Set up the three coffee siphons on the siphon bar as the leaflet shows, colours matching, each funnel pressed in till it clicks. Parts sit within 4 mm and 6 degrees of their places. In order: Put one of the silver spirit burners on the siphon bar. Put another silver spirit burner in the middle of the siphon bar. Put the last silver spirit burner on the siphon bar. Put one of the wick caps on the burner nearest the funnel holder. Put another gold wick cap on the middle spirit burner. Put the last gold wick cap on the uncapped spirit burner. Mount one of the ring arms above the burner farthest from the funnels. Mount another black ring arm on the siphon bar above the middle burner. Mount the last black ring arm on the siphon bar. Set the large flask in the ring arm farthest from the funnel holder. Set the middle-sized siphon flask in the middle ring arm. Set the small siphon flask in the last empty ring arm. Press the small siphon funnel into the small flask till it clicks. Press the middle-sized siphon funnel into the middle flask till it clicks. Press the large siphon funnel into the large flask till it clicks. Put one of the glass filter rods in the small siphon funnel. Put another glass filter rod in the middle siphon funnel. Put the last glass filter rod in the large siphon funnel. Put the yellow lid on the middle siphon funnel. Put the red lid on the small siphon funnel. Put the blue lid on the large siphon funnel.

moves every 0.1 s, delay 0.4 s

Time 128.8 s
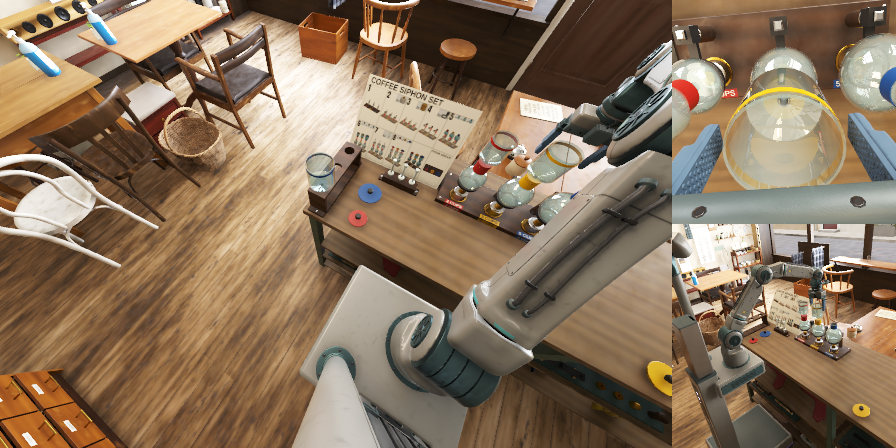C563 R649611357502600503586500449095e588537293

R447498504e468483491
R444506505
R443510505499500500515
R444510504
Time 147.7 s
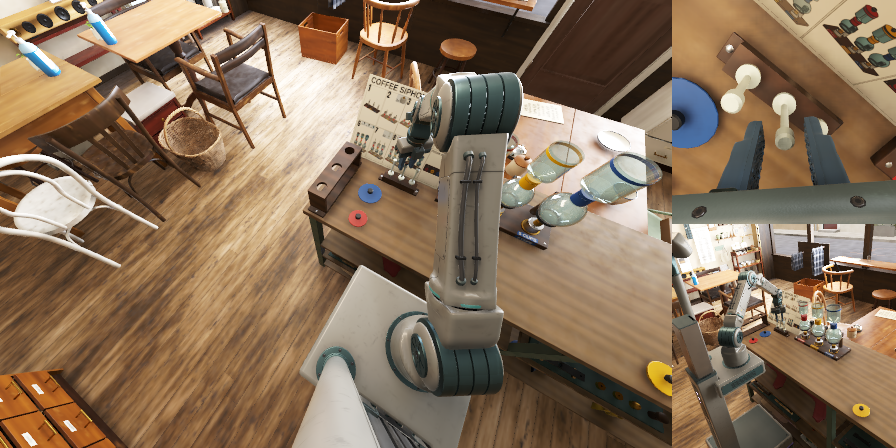C563 R565664392500600500597500524030e550555322

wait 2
R500491500e495496497
R500481500
R501468500
R503460498
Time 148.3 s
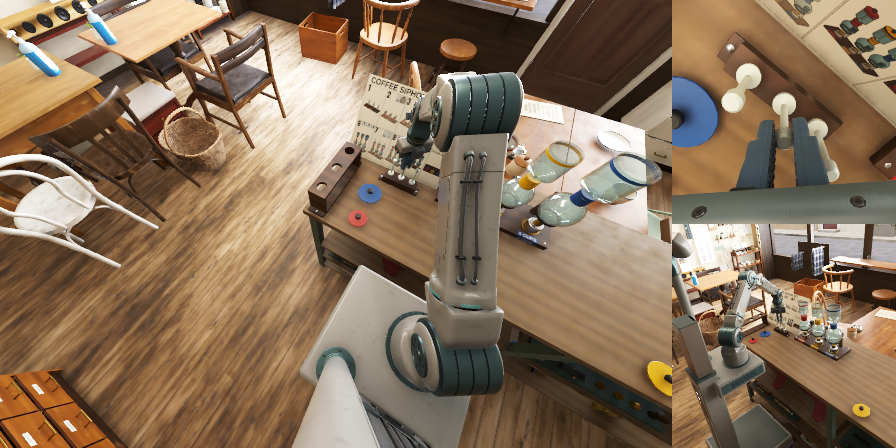C563 R565664392500600500597500525013e550555322

R506452497500501500500
R510449496
R516448495500502500500
R521449494500503500500
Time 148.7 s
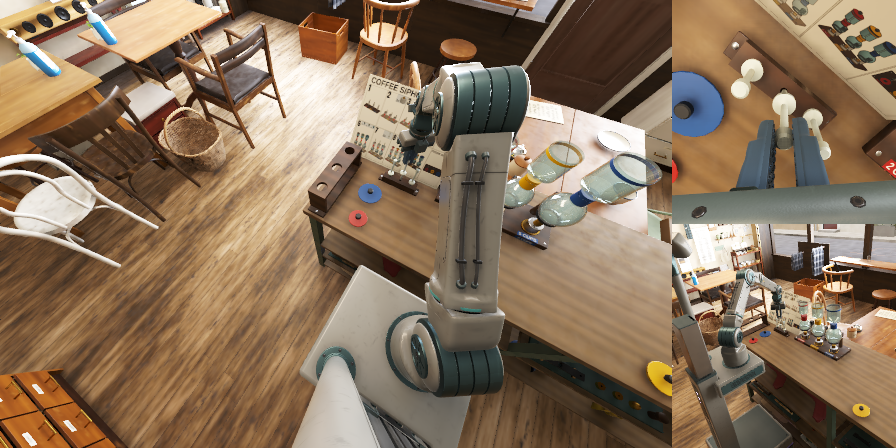C563 R565652392500600500597500525013e549549317

R524451492500503500500
R527453491500503500500
R529455490500504500500
R532456490500505499500
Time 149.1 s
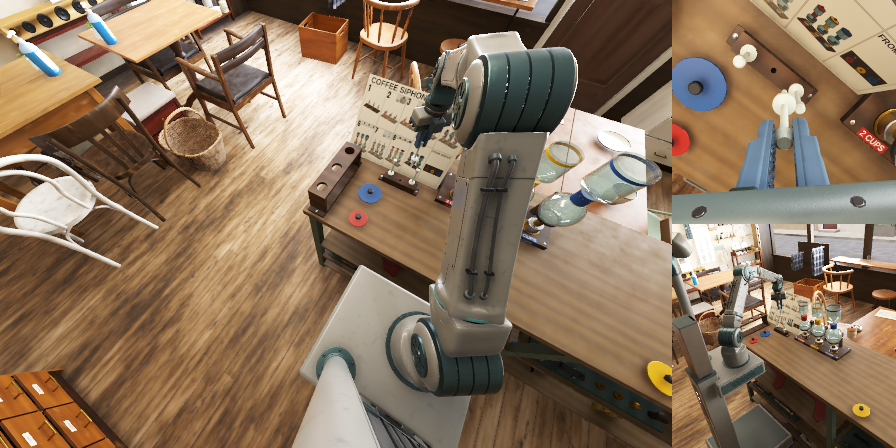C563 R570634390500600501597500523013e551543312

R534458489500506499500
R535460488500506500500
R536460488500506500500
R536460489500506500500e511500497
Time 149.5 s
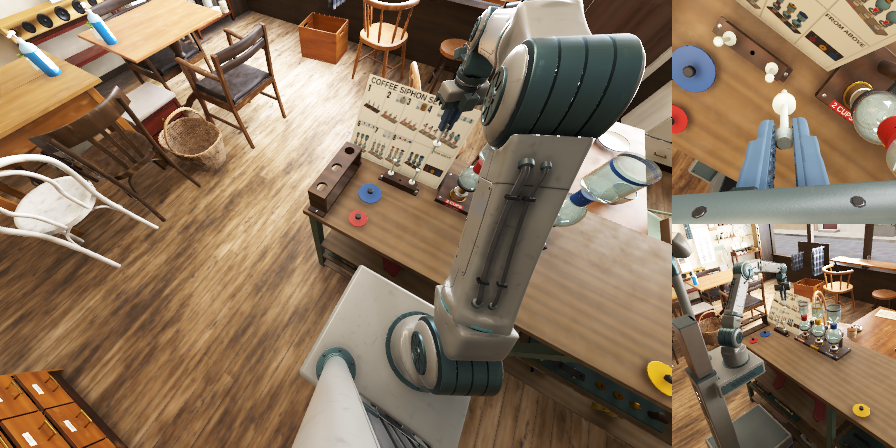C563 R582614387500600501598500517013e555537305

R536461489500506500500
R536462489500506500500
R535464488500505500500
R534469489500504499500
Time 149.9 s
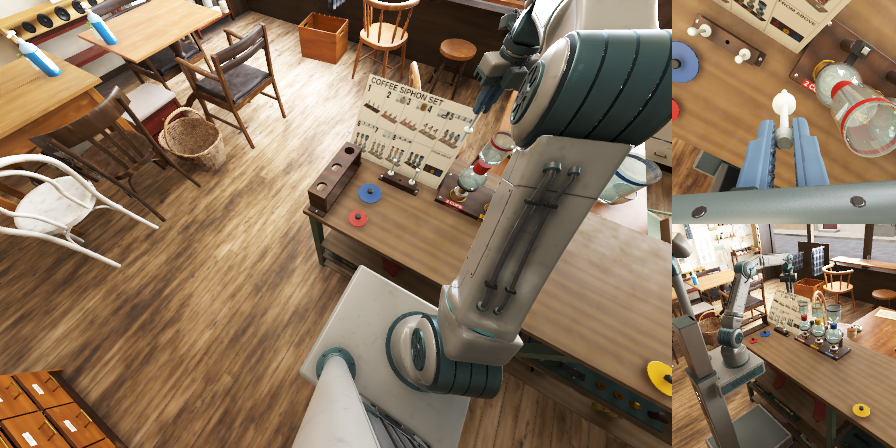C563 R596597382501600501600499509013e560534301

R529484491500503499500
R523500493500502500500
R514516495
R507527498
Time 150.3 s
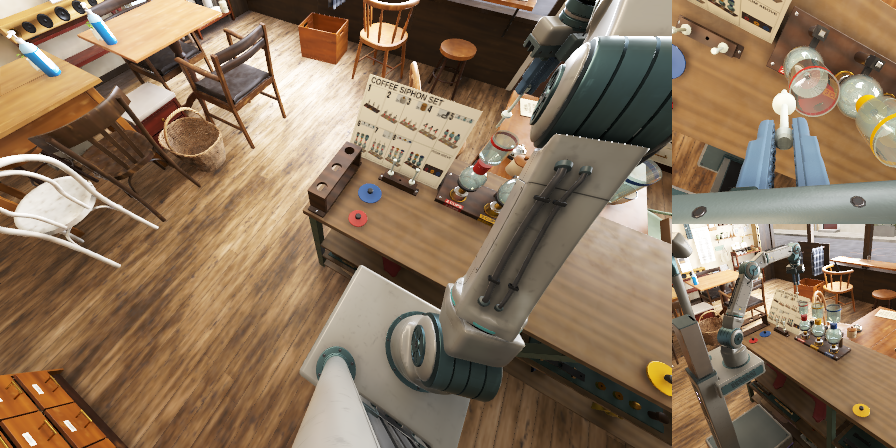C563 R613579377501600502600499500013e569536301

R501533500
R500532500
R500528500
R500522500
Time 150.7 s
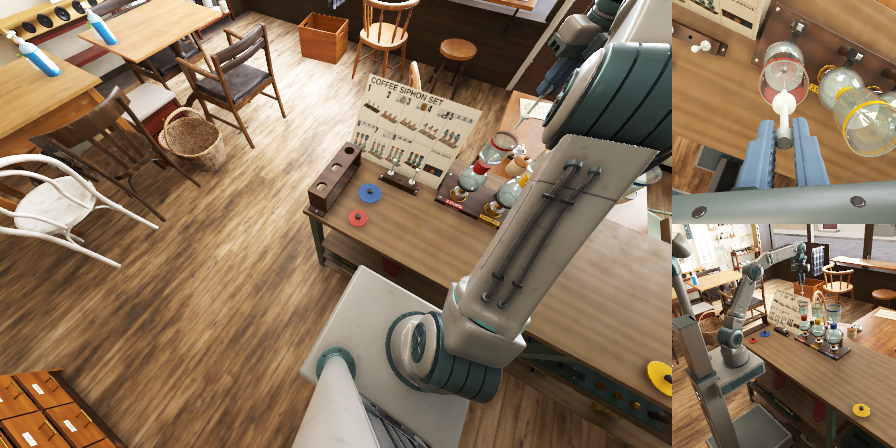C563 R620583375501600501600499498013e571537301

R500513500
hold
hold
hold
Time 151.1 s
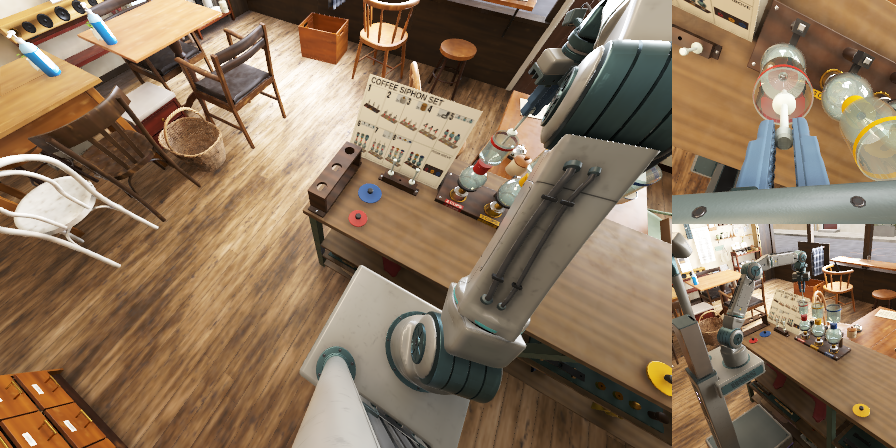C563 R620596375501600501600499499013e570536301

R500508500
R500517500
R500525500
R500528500
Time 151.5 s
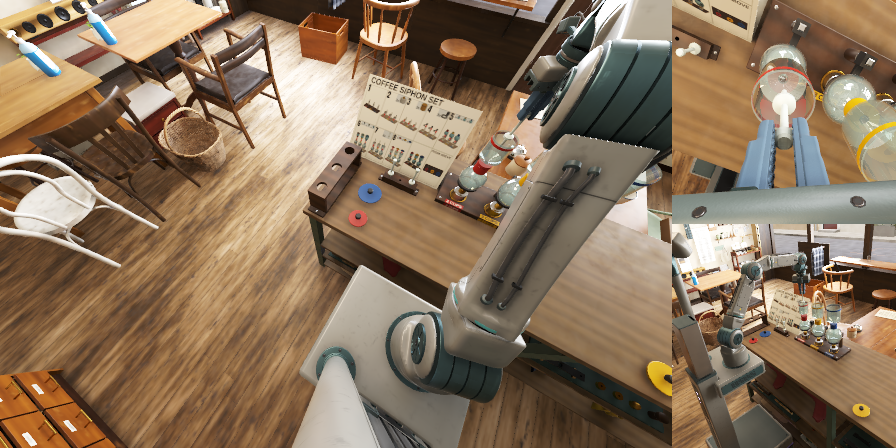C563 R620597375501600502600499499013e570536301

R500526500
R500521500
R500515500
R500513500
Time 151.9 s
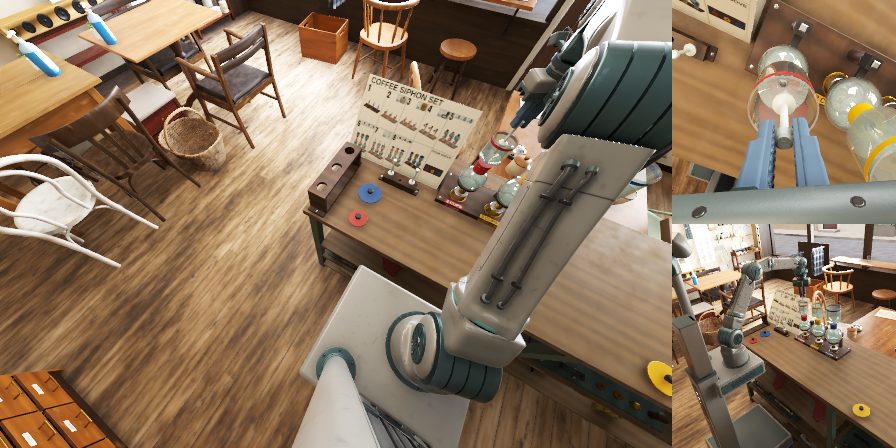C563 R620607374501600501600499499013e570537302

R500515501
R500519500e498504506
R501518500
R500513500
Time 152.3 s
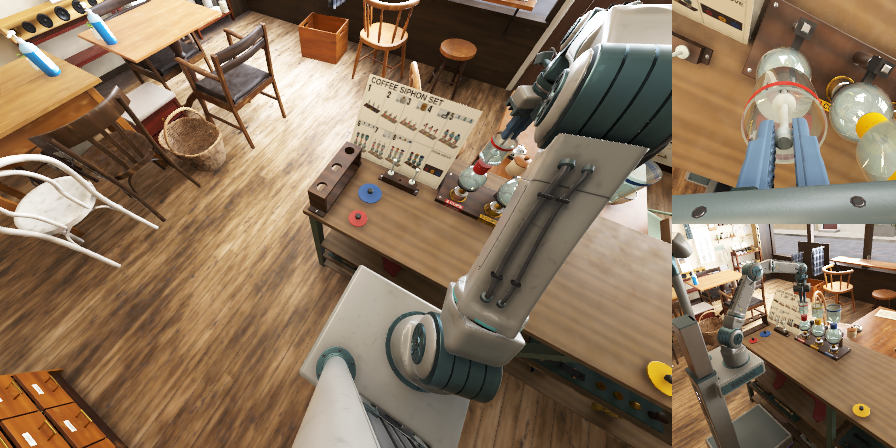C563 R620613375501600502600499499013e570538302

R500507500
hold
hold
R500501500500500500510
